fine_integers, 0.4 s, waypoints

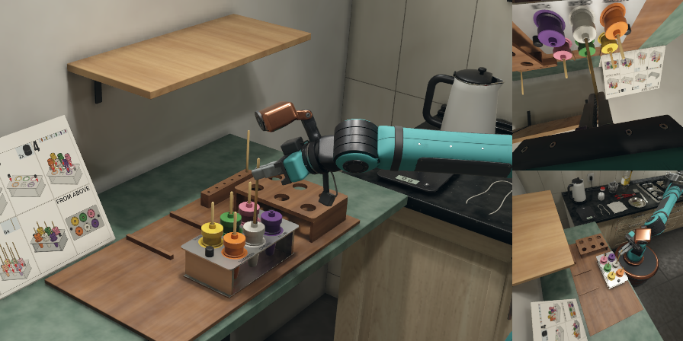R 452 347 1137, 79 40 -48, -45 89 0, 4. Camera -778 1282 1885, 72 -54 -43, -58 -81 4
45183,34707,113677,-4855,20215,2826,440

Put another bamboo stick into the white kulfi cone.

45155,34706,108608,-4855,20331,2861,48
